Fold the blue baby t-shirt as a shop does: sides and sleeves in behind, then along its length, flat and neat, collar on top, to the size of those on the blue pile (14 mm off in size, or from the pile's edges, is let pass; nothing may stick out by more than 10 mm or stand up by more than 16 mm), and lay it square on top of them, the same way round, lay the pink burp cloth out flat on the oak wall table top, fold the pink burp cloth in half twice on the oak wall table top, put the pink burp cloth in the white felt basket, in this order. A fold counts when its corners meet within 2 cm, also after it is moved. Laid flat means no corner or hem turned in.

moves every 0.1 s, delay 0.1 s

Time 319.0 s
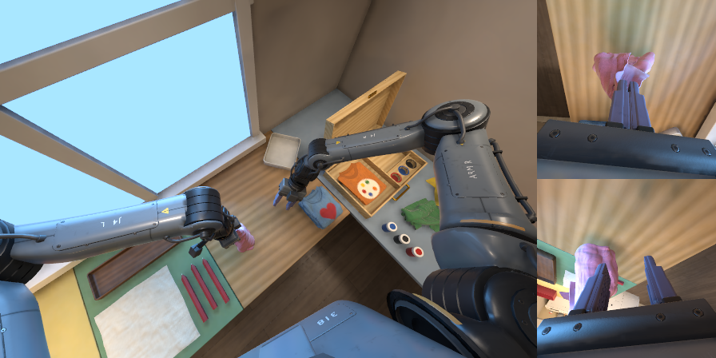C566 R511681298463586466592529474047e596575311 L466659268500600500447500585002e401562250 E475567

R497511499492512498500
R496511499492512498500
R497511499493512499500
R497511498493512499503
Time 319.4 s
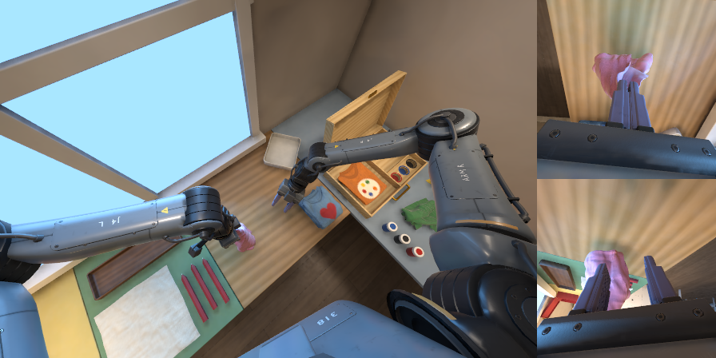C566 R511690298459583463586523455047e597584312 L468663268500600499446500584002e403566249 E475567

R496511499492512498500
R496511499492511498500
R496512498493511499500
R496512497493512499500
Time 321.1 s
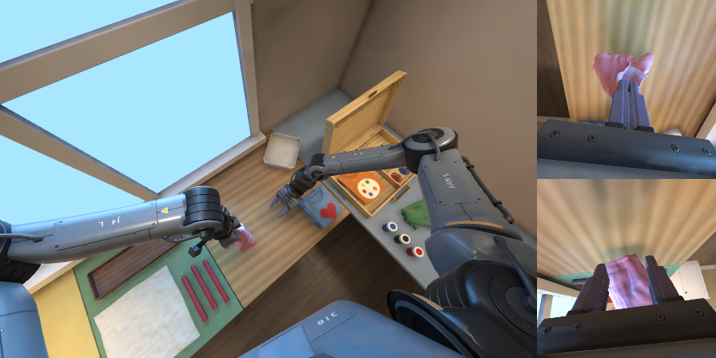C566 R507700296449577461566506425050e597595309 L468663268500600499446501584002e403566249 E475567

hold
R498498499499500501500 L500500500501504500500e504490502
R496496498498501502500 L500500500501508500500e506485503
R495495497498501502500 L500499500500510500500
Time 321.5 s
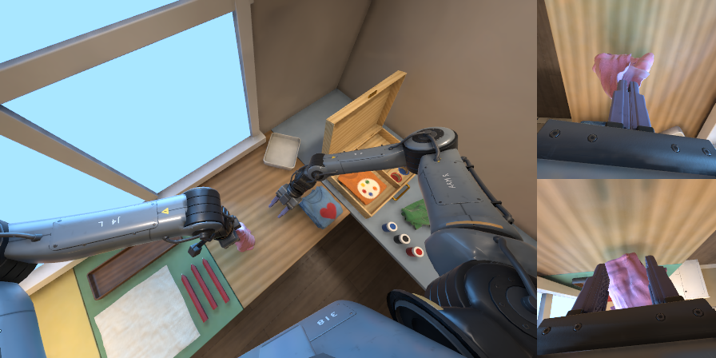C567 R505694296448576461565505424050e596591307 L466659268500600500451500587002e402560250 E475567

R495495496497500502500 L500500499499511500500
R493494496497500503500e498498501 L500500499500512500500
R492493496497501503497 L500500500500513500500
R492492496496501504497 L500500500500514500500
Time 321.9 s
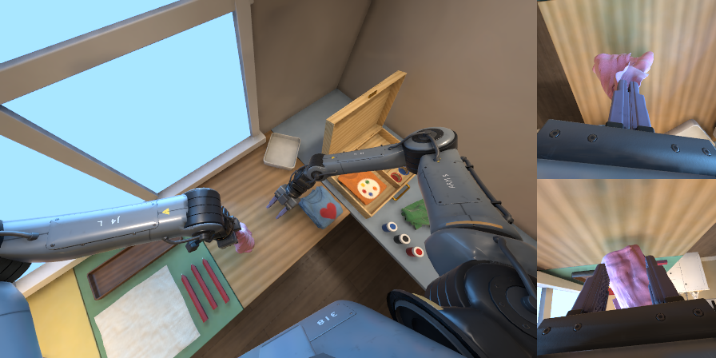C567 R502692294444571458564505423050e596591307 L466659268500600500470500595002e403557250 E475567

R493492495496501504500 L500500500500515500500e502494501
R492491495496501504500 L500500500500516500500
R491491495496501504500 L500500500500516500500
R492492495496500504500 L500500500500516500500
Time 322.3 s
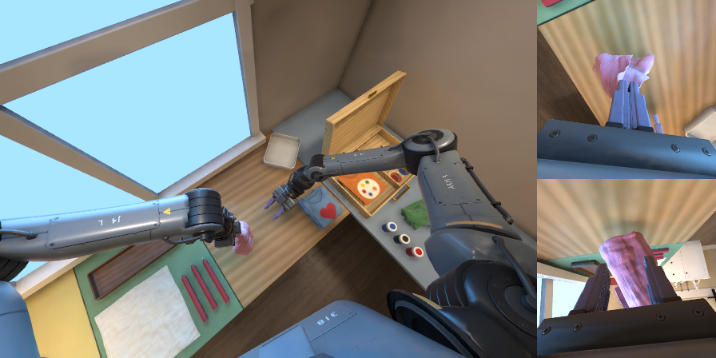C567 R499689292440566455563504422047e597592307 L466659268500600500490500600002e404556251 E475567

R492492495496500504500 L500500500500516500500
R491491495495501504500 L500500501500515500500
R491491495495501503500 L500499500500515500500
R492492495496501503500 L500499500500516500500
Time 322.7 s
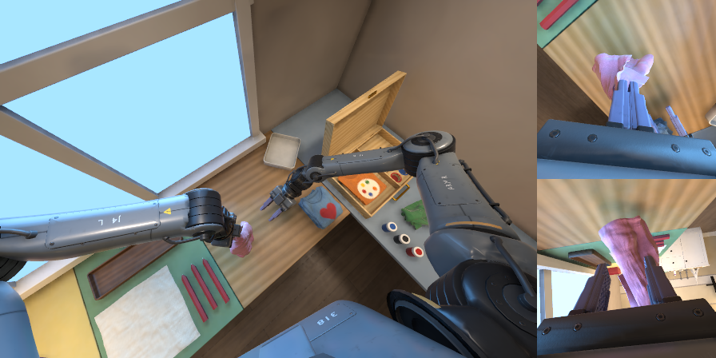C566 R495684289436558451562502421047e596593306 L466659268500600500517500599002e404554251 E475567

R492492496497501504497 L500500500500515500500
R493492496496501504497 L500500500500514500500e503495501
R493492495496501503500 L500500500500514500500
R494493496497501503500 L500500500500513500500
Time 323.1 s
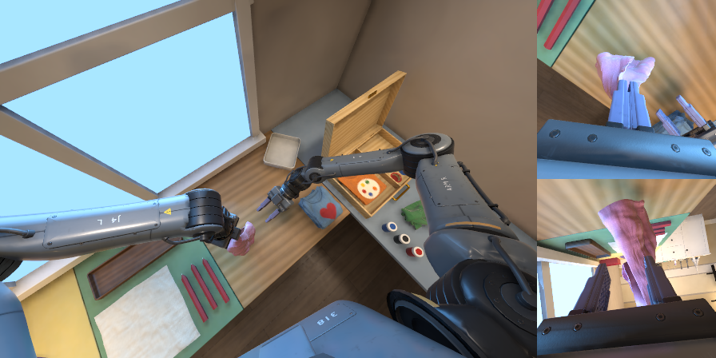C567 R491681288432552449560501420047e597595306 L466659268500600500539500592002e405553251 E475567

R494494496497500503500 L500500500500512500500
R495495497497500503500 L500500500500511500500
R495495498 L500500500500509500500
R498497499499500501500 L500500500500505500500
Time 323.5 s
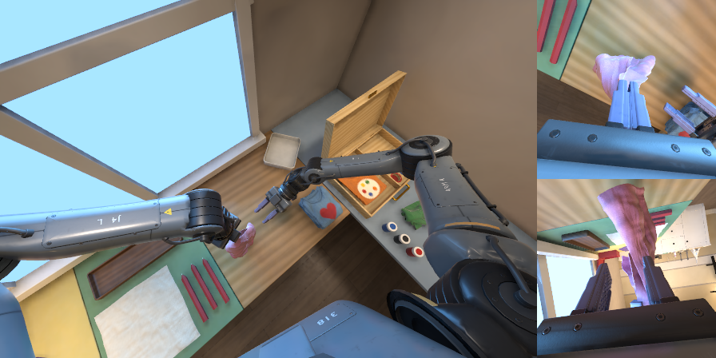C566 R489678286430548447560500420044e597596305 L466659268500600500554500584002e405552251 E475567

hold
hold
hold
hold
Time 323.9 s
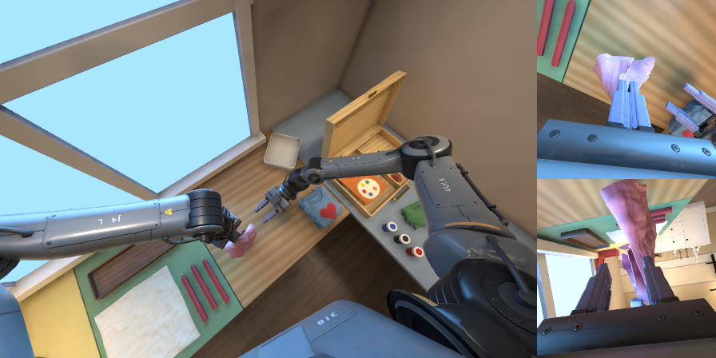C567 R489678286430547447560500420044e597596305 L466659268500600500555500584002e405552251 E475567

hold
hold
hold
hold
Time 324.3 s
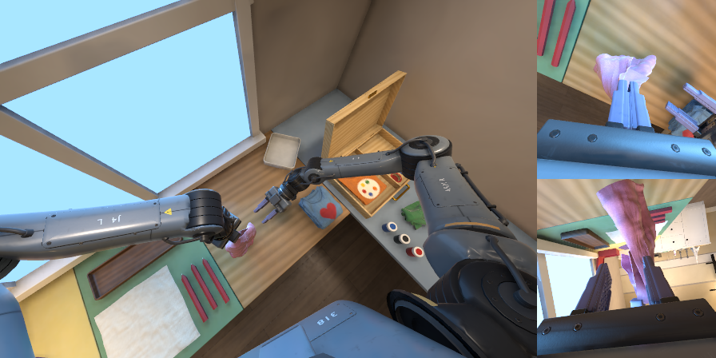C567 R489678286430547447560500420044e597596305 L466659268500600500555500584002e405552251 E475567

hold
hold
hold
hold
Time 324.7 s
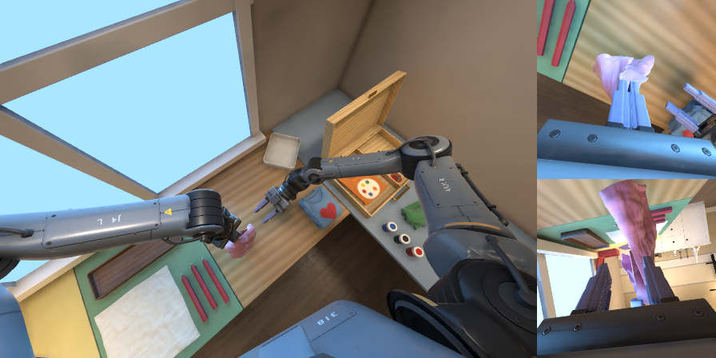C567 R489678286430547447560500420044e597596305 L466659268500600500555500584002e405552251 E475567

hold
hold
hold
hold
R493500501500499500497
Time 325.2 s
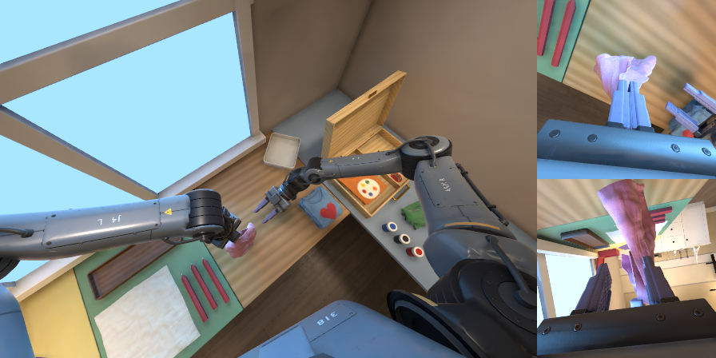C567 R489678286430547447560500420044e597596305 L466659268500600500555500584002e405552251 E475567

R486500503499497501500
R481499504499495501500
R480499504499494501500
R479500503498494502494
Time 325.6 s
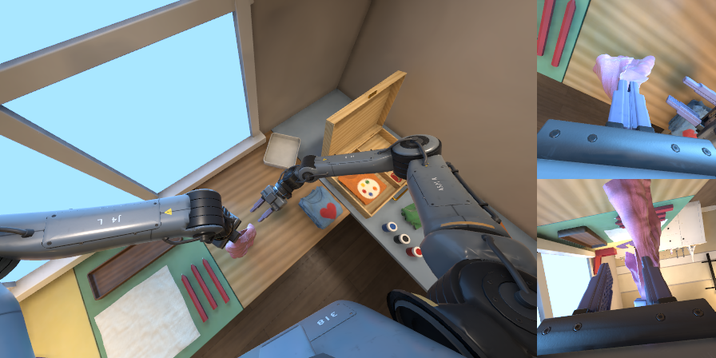C567 R484678287431546443564500423041e591597307 L466659268500600500555500584002e405552251 E475567

R478500501498493502490
R479500499498492502500
R479499498498492502496
R482500494498491502500
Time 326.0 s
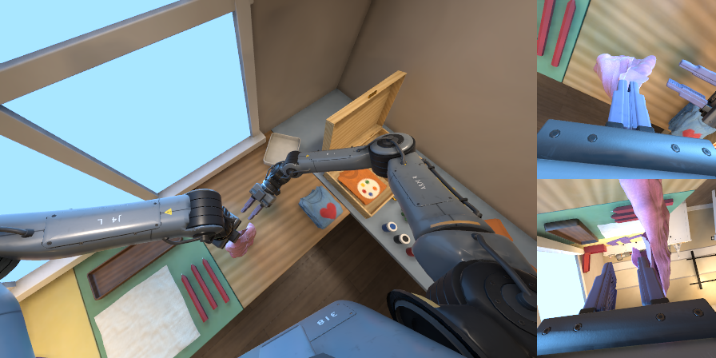C567 R474678288437542435572500430031e577599309 L466659268500600500555500584002e405552251 E475567

R484500491498491502500
R487501489497491502500
R490503486497491502497
R493504483497492502500
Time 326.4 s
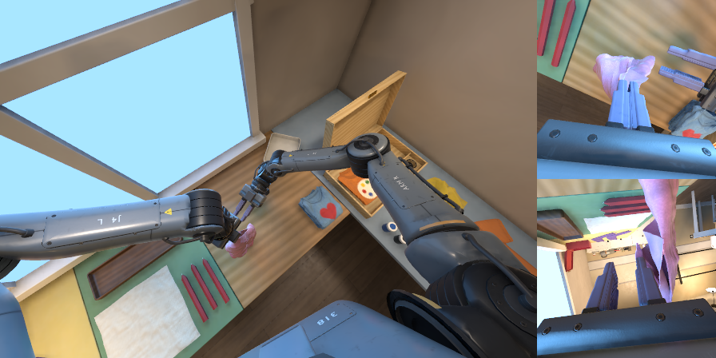C566 R467678285445537425581500441027e563600310 L466659268500600500555500584002e405552251 E475567

R495505481497492502500
R496506481497493502500
R494506482498495501500
R493506483
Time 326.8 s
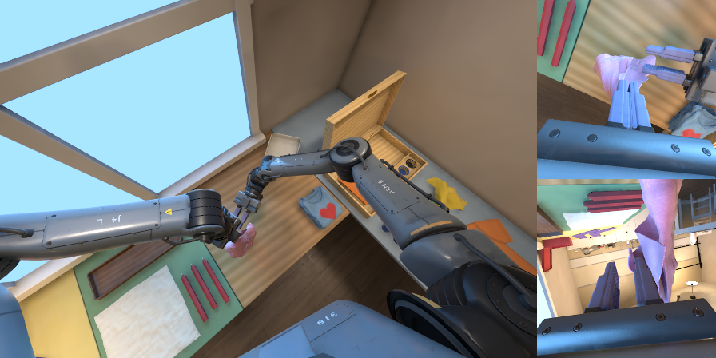C567 R464680276454531417588500452024e552603307 L466659268500600500555500584002e405552251 E475567

R492506485
R493505486
R494504489
R497502494
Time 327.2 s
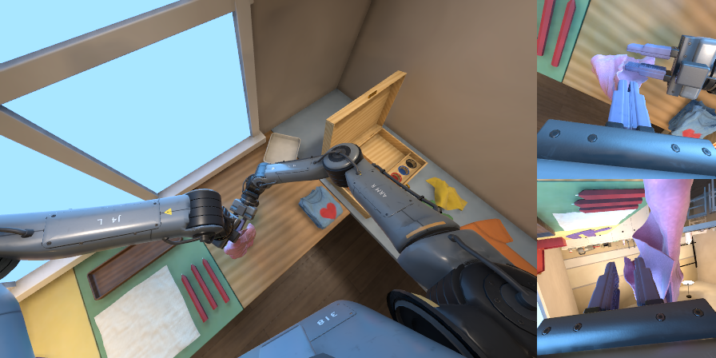C567 R461683269455531416588500453024e549605305 L466659268500600500555500584002e405552251 E475567

hold
hold
hold
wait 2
R498501499500500500490
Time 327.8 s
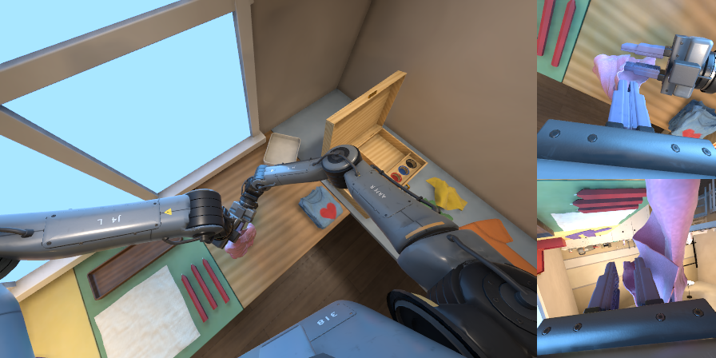C567 R460683268455531416588500453024e549605305 L466659268500600500555500584002e405552251 E475567

R497502497500500500476
R497501497
hold
hold
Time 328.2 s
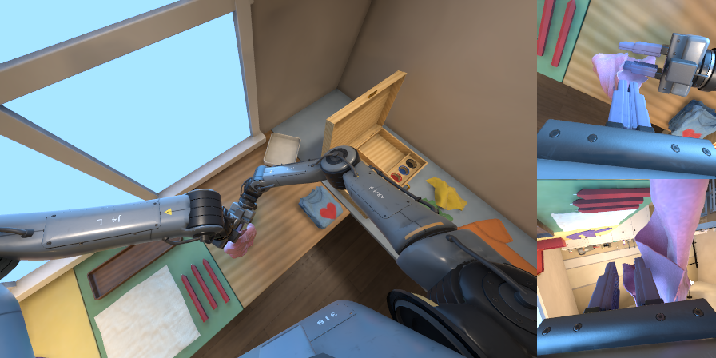C567 R459683267455531416588500453010e549606304 L466659268500600500555500584002e405552251 E475567

hold
hold
hold
hold
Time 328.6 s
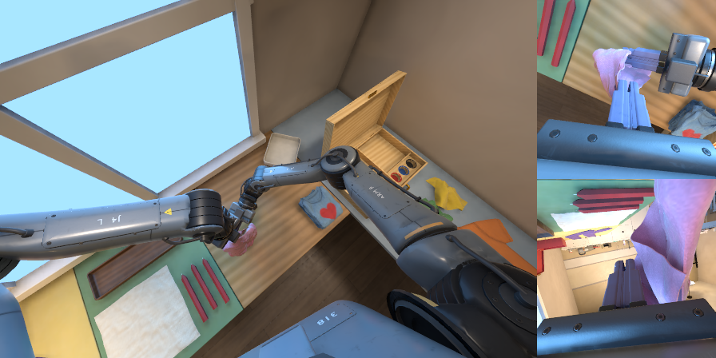C567 R459683267455531416588500453002e549606304 L466659268500600500555500584002e405552251 E475567

hold
hold
hold
hold
hold
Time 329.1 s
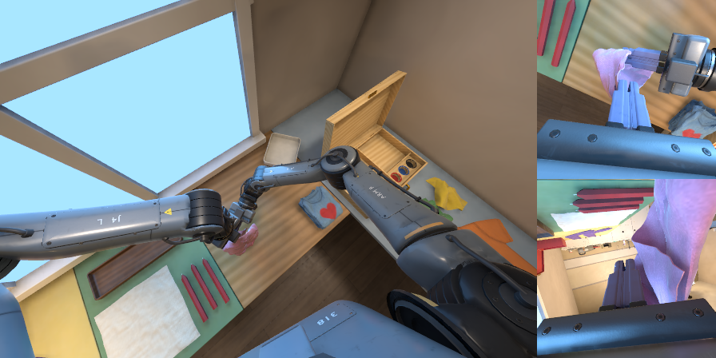C567 R459683267455531416588500453002e549606304 L466659268500600500555500584002e405552251 E475567

hold
hold
hold
hold
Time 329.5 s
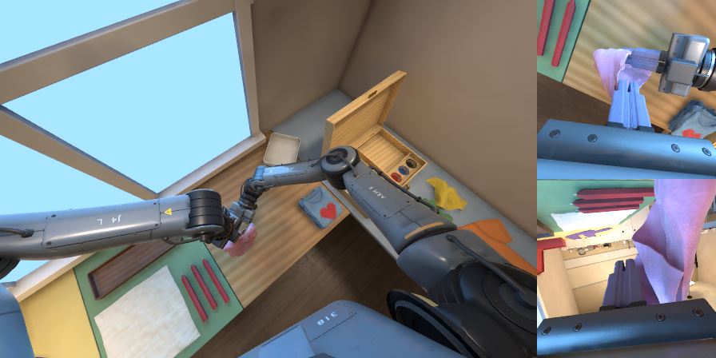C567 R459683267455531416588500453002e549606304 L466659268500600500555500584002e405552251 E475567

hold
R505498505502501499500
R510496511504502498500
R514495516506503497500e519485512
R515494517506504496500e521483512
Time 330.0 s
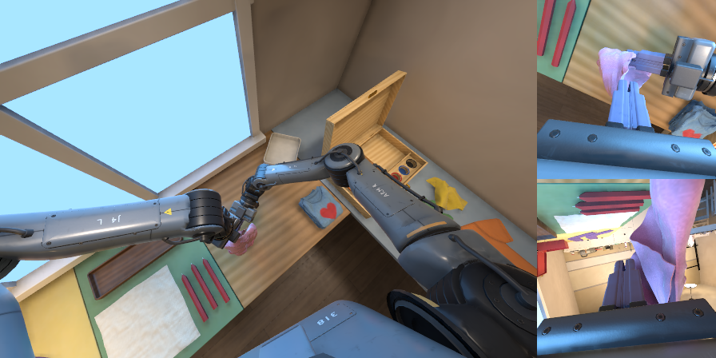C567 R462682271454536419587500451002e554602308 L466659268500600500555500584002e405552251 E475567

R516493517507504496500
R516492517508504496500
R516491515508505495500
R516489513509505494500
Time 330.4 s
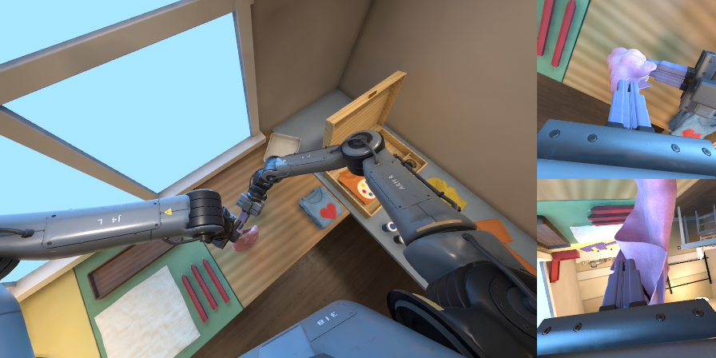C566 R470679278452547426584500445002e565595312 L466659268500600500555500584002e405552251 E475567

R515489511509504493500
R514490511509504493500
R513490509508504494500
R512490507508504494500
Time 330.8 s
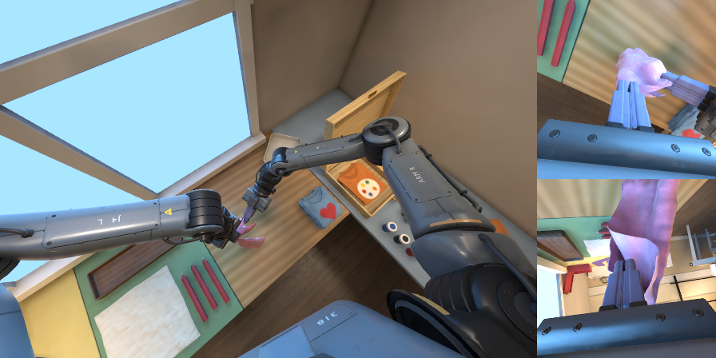C566 R476674283453562437580500440002e573586314 L466659268500600500555500584002e405552251 E475567

R511491505507504494500
R509491503506503495500
R507493502505502496500
R505495501504502497500
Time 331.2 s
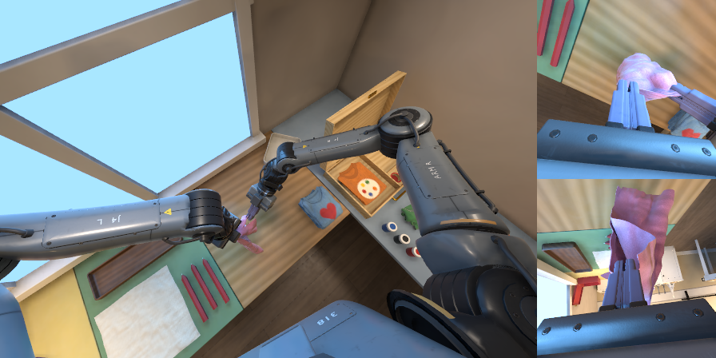C566 R480670284455572447576500436002e578581315 L466659268500600501555500584002e405552251 E475567

R503497501503502498500
R501499501
hold
hold
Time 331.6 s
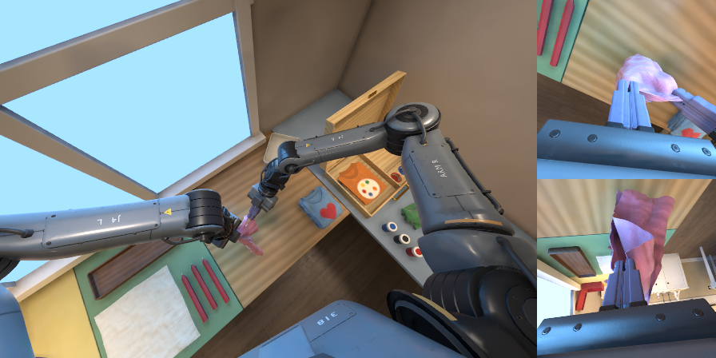C567 R481669284456575450575500434002e578580315 L466659268500600501555499584002e405552251 E475567

hold
hold
hold
hold
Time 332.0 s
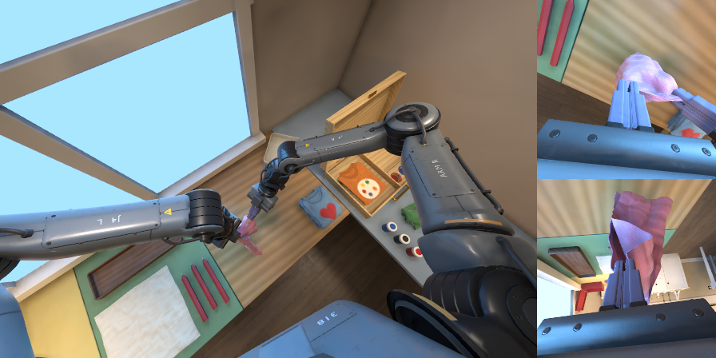C567 R481669284456575450575500434002e579580315 L466659268500600501555500584002e405552251 E475567

hold
hold
hold
hold
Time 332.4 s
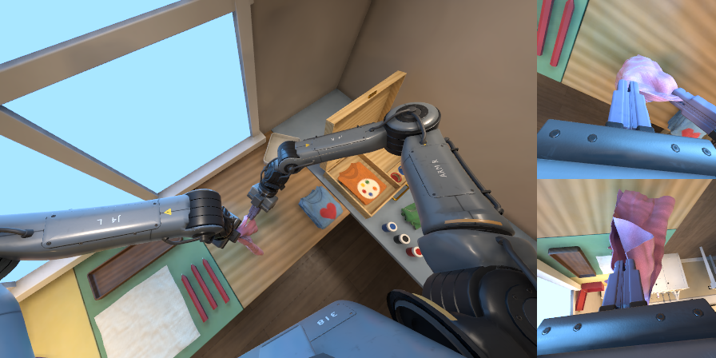C567 R481669284456575450575500434002e579580315 L466659268500600501555500584002e405552251 E475567

L499500499499500500510
R500500500 L499500499499500500523
Re498497501 L499499499
R499500499 L499498499500500501530
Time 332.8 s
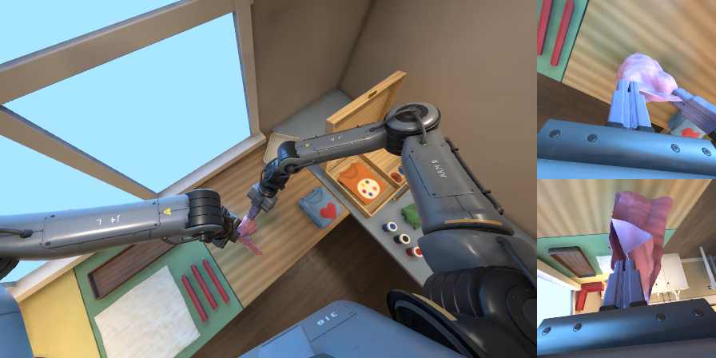C567 R481669284456575450575500434002e578579315 L466659268500600500555500584004e405552251 E475567

L499497499
L498497498500500500512
R499500499501500499500 L495495495
R498499499502501498500 L493494493500500500503
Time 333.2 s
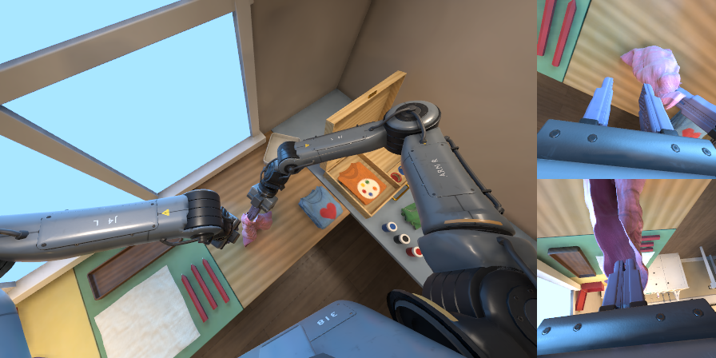C567 R481669284456575450575500434002e578579315 L466658268500600500555500584037e404551251 E475567

R498498499503501497500 L491495492500499499500
R499498499503501497500 L491496492500498498500
R499498499504502497500 L491499492500495496500
R500498499504502496500 L492501493501493494500
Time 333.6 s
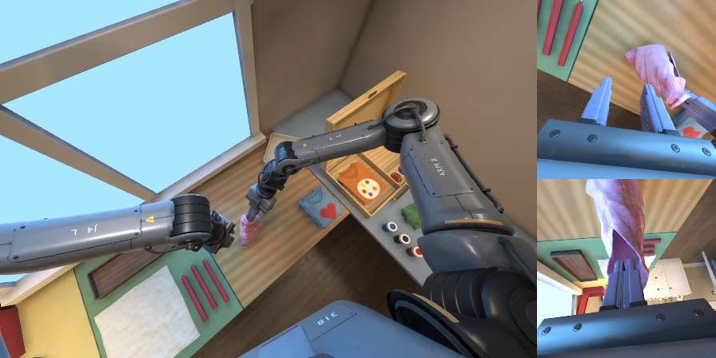C566 R480668284458578454574500433002e576578316 L462655264501600500553499585040e399550247 E475567

R499497499504502496500 L492503493501492492500
R499496499504502496500 L491504493501491492503e474507473
R500496499504502496500 L491505492502491492500e475507471
R500496499504501496500 L491505492502491492500
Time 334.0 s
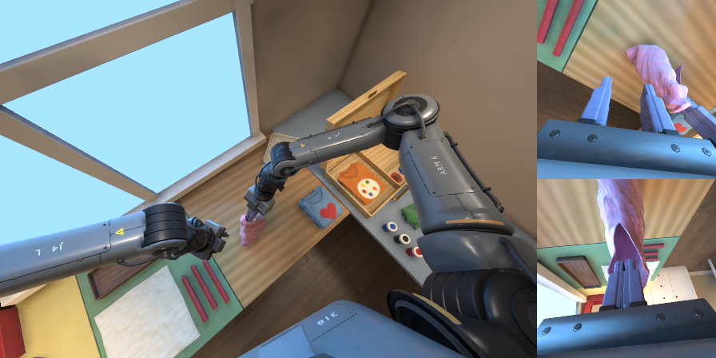C566 R480667283462584461572500430002e574575316 L458657261514599503540492591040e386554233 E475567

R499496499504501496500 L491506493501490492500
R500495499504502496500 L490507494501490492500
R501496500504502496500 L492508494502491491500
R501496500504502496500 L493508494502491491500
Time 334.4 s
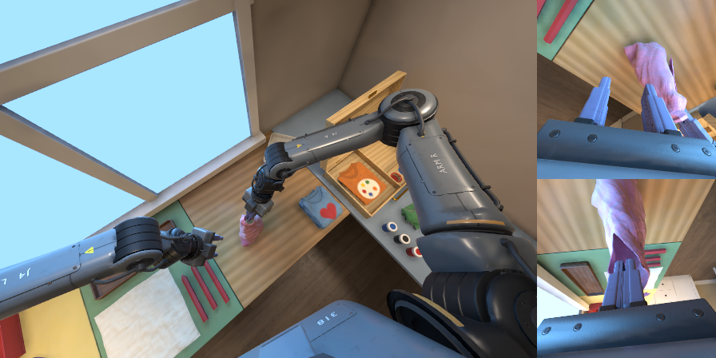C566 R480665283466588466570500429002e571573317 L454659258523597507527486595043e379558223 E475567

R501496500504502495500 L494508495501491492500
R502496500505502494500 L495508496501491492500
R502496500506502494500 L496509497501490491500
R502496500505502494500 L496510497501490490500
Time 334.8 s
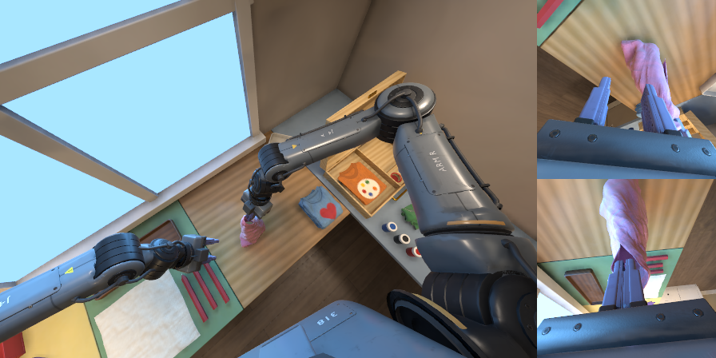C566 R481663283472592473568499427002e567569317 L451663256534593513511482598043e373564209 E475567

R502496500505502494500 L498511497500490489500
R502496500505502494500 L498512498500489489500
R503496499505502494500 L497514498500489490500e498519474
R503496499505502494500 L497515497500490490500
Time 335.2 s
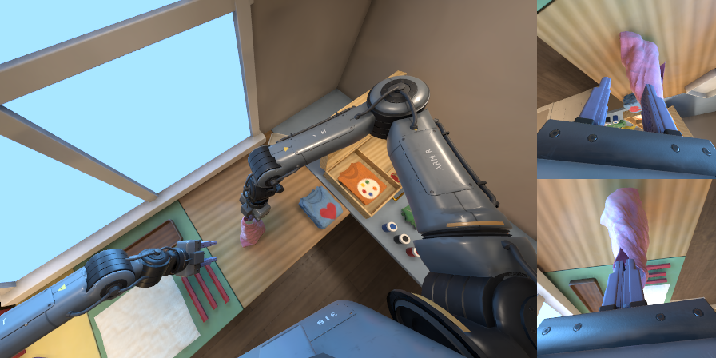C567 R482662283480596481566499425002e561566317 L450668255546586520493481598043e370570197 E475567

R503496500505502494500 L498516498500490490500
R502496501505502494500e483489498 L497516499500490490500
R502496501505502494500e482489497 L498517499500490490500
R502497500505502494500 L498518498500490491500
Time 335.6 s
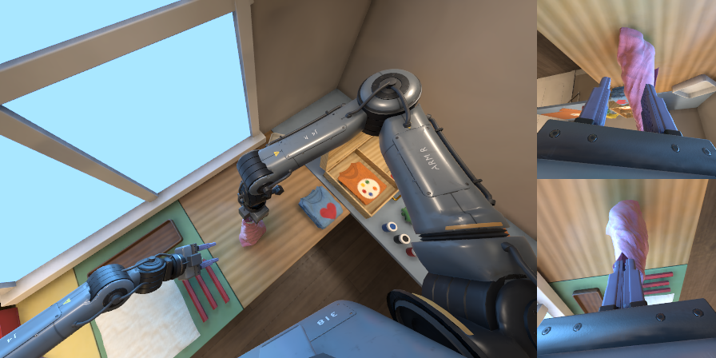C567 R483659283489599490563499423002e552561316 L449676254556578528473485595043e370578187 E475567

R502498500505502494500 L498519499500490491500
R502498501505502495500 L498520499500491491500
R502499501504502495500 L499520499501491491500
R501500501503502496500 L499519500501491491500
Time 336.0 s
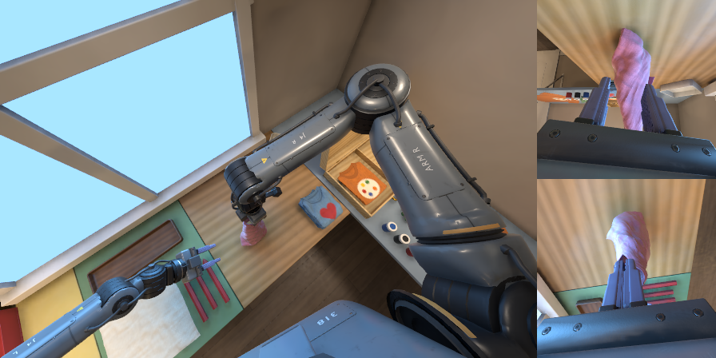C567 R484659283497600498561500421002e544559315 L448684254562570537458490590043e371584185 E475567

R501500500502501498500 L499520500500491491500
L500520500500491492500
L501520500500492492500
L500518500500493493500
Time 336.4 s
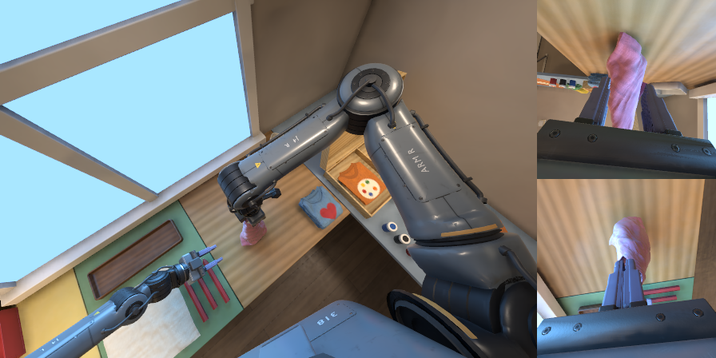C567 R484659283500600500560500420002e543558314 L448692254565562545446496584043e373590185 E475567

L500511501500495496500
hold
hold
hold
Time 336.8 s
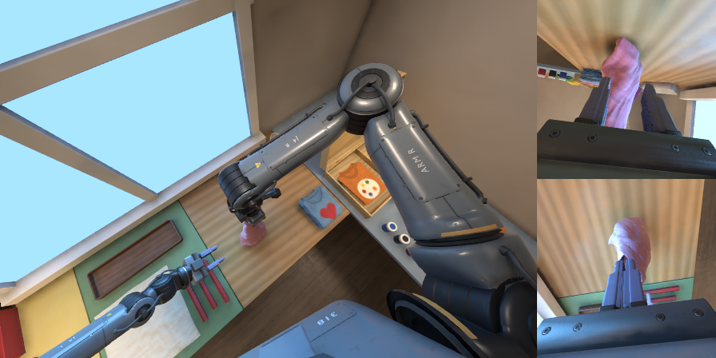C567 R484659283500600500560500420002e543558314 L448697254565558549440500580043e374594185 E475567

hold
R500497500 L500497500e499495503
R500490500e499489500 L500490500e499489503
R499482500e499482500 L499482500e500483501
R499478500e500478500 L499478500e500479499
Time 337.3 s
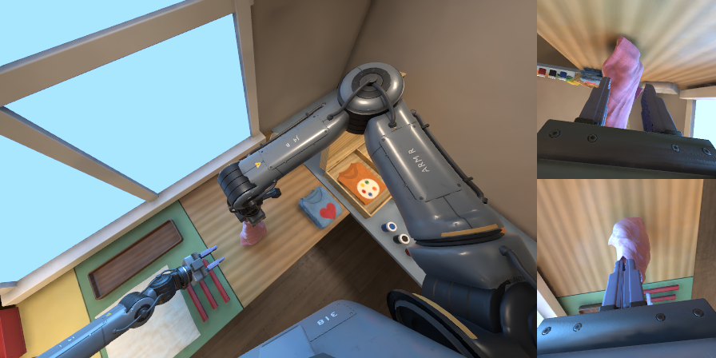C567 R484657283500600500560500420002e543557314 L448696254565558549440500580043e374593186 E475567

R500478500e500478500 L500478500e500479500
R501481500e500481500 L501482500e501481501
R500488500e499487500 L500488500e501487502
hold
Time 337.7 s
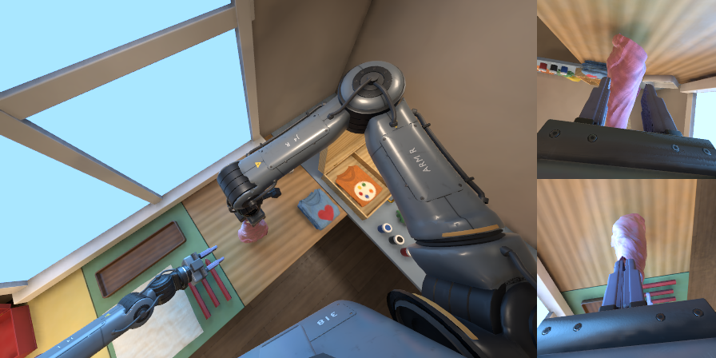C566 R488662283500600500560500420002e546562315 L452701254565558549440500580043e378597185 E475567

hold
hold
hold
hold
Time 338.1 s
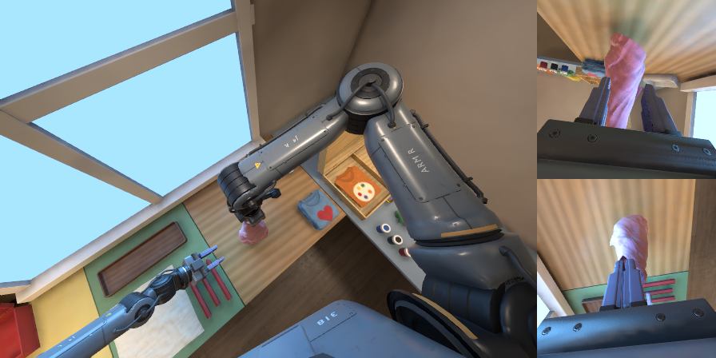C566 R488662283500600500561500421002e545561315 L451700254565558550439500579043e379597185 E475567

hold
hold
hold
hold
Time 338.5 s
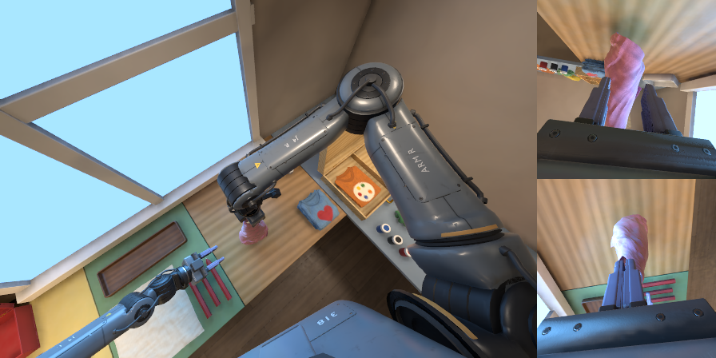C566 R488662283500600500561500421002e545561315 L451700254565558550439500579043e379597185 E475567

hold
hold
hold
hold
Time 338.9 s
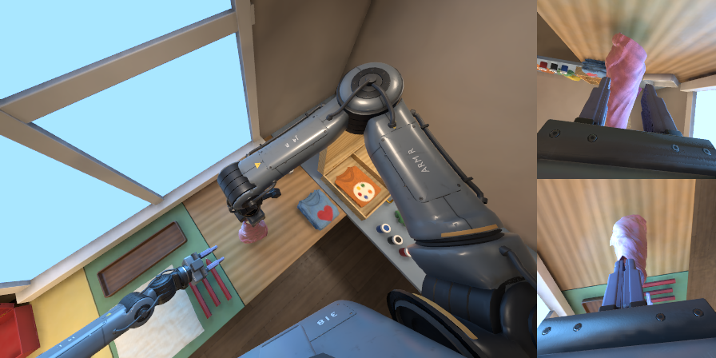C566 R488662283500600500561500421002e545561315 L451700254565558550439500579043e379597185 E475567

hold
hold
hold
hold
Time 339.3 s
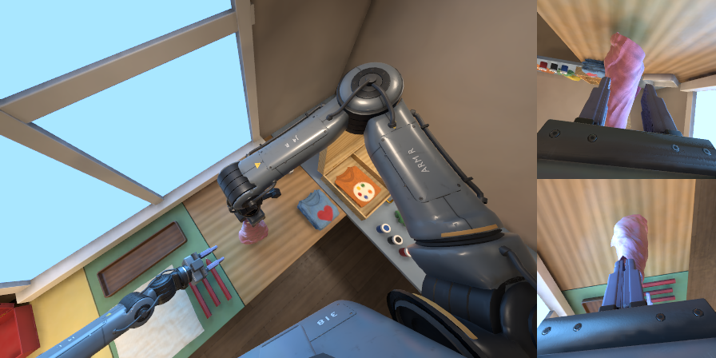C566 R488662283500600500561500421002e545561315 L451700254565558550439500579043e379597185 E475567

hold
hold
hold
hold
